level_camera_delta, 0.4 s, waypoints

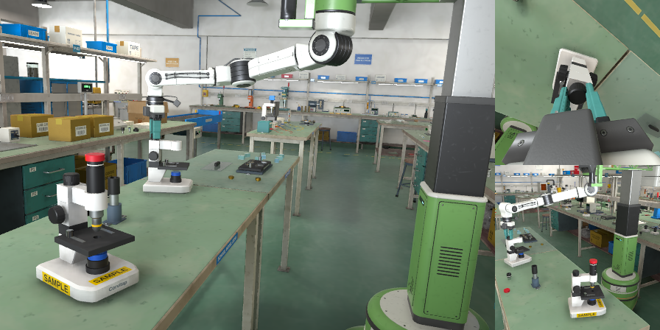R -364 198 1595, 0 100 0, -50 0 87, 31. Base. Camera 422, 1 19 98, 100 -5 0

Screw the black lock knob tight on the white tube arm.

R501501500499604500496 B500500500
